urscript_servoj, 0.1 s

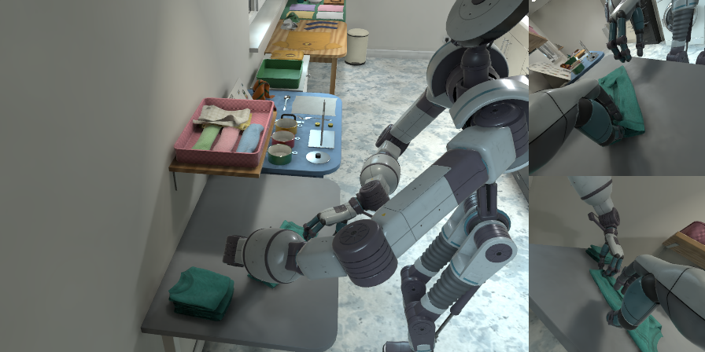R joints 33 32 -75 124 -27 -66 70, 457 89 819, 37 17 -91, 86 29 41, 50, tips 21 23 153, 30 93 155, 6 93 155. L joints 79 46 -98 76 129 -57 -98, 633 208 770, -3 -11 -99, 26 96 -11, 12, tips 22 -42 153, 30 -74 154, 6 -75 154. Torso joints 537. Base. Camera 456 1285 1892, 13 -82 -56, -99 -15 -1
servoj([0.5836, 0.5557, -1.3047, 2.1597, -0.4735, -1.1521, 1.2146]) # right
rq_move(148) # right
set_thumb([0.021, 0.023, 0.153]) # right
set_index([0.030, 0.093, 0.155]) # right
set_middle([0.006, 0.093, 0.155]) # right
servoj([1.3861, 0.7952, -1.7135, 1.3313, 2.2468, -0.9872, -1.7080]) # left
rq_move(229) # left
set_thumb([0.022, -0.042, 0.153]) # left
set_index([0.030, -0.074, 0.154]) # left
set_middle([0.006, -0.075, 0.154]) # left
set_torso([0.537])
set_base([0.000, 0.000, 0.0000])

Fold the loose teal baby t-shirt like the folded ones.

servoj([1.3944, 0.7963, -1.7219, 1.3356, 2.2289, -0.9839, -1.6925]) # left
rq_move(219) # left
set_thumb([0.022, -0.039, 0.153]) # left
set_index([0.030, -0.077, 0.154]) # left
set_middle([0.006, -0.077, 0.154]) # left
set_base([0.000, 0.000, 0.0001])
